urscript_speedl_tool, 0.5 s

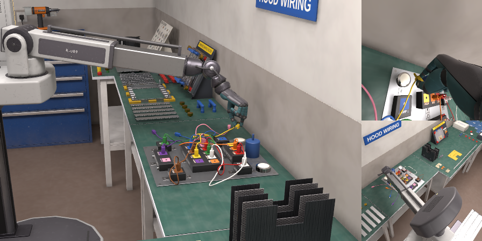R 219 586 1666, -4 98 -17, 96 0 -28, 0, tips 15 41 123, 15 65 123, 6 36 80, -8 29 67, -17 31 59. Base. Camera 678, 0 33 95, 100 0 0

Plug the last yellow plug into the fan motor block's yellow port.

speedl(in_tool([0.069, -0.091, -0.044, -0.17, 0.00, -1.01]), a=5)
rq_move(255)
set_thumb([0.002, 0.010, -0.005])
set_index([0.002, -0.014, -0.004])
set_middle([0.000, 0.000, -0.005])
set_ring([0.000, 0.000, -0.004])
set_little([0.000, -0.001, -0.003])
set_base([0.000, 0.000, 0.000])
